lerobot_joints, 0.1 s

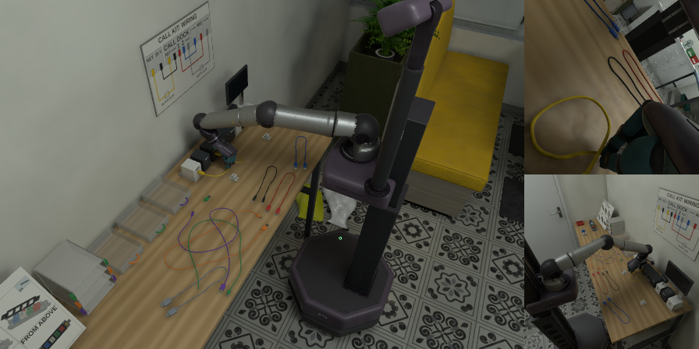R joints -17 87 -28 32 -146 -105 -19, 590 108 843, -8 23 -97, -97 -24 2, 0, tips 14 41 126, 17 50 125, 7 44 64, -9 41 57, -21 40 52. Torso joints 765. Base. Camera -140 1181 2112, 32 -62 -72, -88 -47 0
{"j1.pos": -16.6, "j2.pos": 87.2, "j3.pos": -28.2, "j4.pos": 32.4, "j5.pos": -146.1, "j6.pos": -104.7, "j7.pos": -18.6, "grip.pos": 0, "thumb_x.pos": 14.1, "thumb_y.pos": 40.7, "thumb_z.pos": 125.6, "index_x.pos": 16.9, "index_y.pos": 50.2, "index_z.pos": 125.3, "middle_x.pos": 6.6, "middle_y.pos": 43.5, "middle_z.pos": 64.3, "ring_x.pos": -9.5, "ring_y.pos": 40.9, "ring_z.pos": 56.9, "little_x.pos": -21.3, "little_y.pos": 40.5, "little_z.pos": 51.8, "t1.pos": 765.1, "forward.pos": 0.0, "left.pos": 0.0, "turn_left.pos": 0.0}

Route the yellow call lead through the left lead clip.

{"j1.pos": -18.4, "j2.pos": 84.8, "j3.pos": -28.1, "j4.pos": 36.4, "j5.pos": -145.6, "j6.pos": -103.4, "j7.pos": -18.0, "grip.pos": 0, "thumb_x.pos": 16.2, "thumb_y.pos": 59.7, "thumb_z.pos": 119.0, "index_x.pos": 19.9, "index_y.pos": 34.1, "index_z.pos": 118.4, "middle_x.pos": 6.6, "middle_y.pos": 44.5, "middle_z.pos": 63.2, "ring_x.pos": -10.0, "ring_y.pos": 41.5, "ring_z.pos": 56.3, "little_x.pos": -21.3, "little_y.pos": 41.5, "little_z.pos": 50.9, "t1.pos": 765.1, "forward.pos": 0.2, "left.pos": 0.0, "turn_left.pos": 0.0}
